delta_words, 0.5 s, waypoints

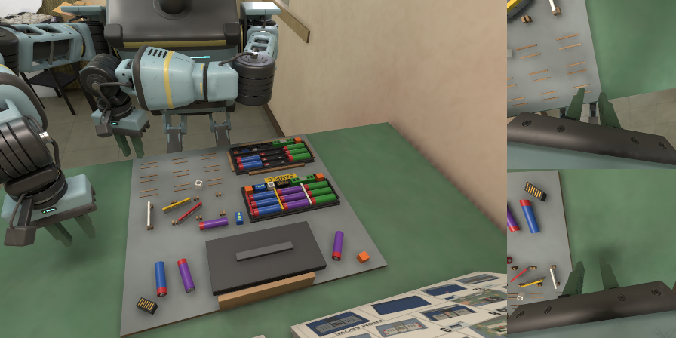R -312 449 267, 0 100 0, -90 0 -43, 28. L -300 474 528, 0 100 0, -98 0 18, 26. Base. Camera 546, 2 71 71, 100 -3 0

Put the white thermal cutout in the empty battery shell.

R right 0 open 1 L right 0 tipaway 0 B510518500
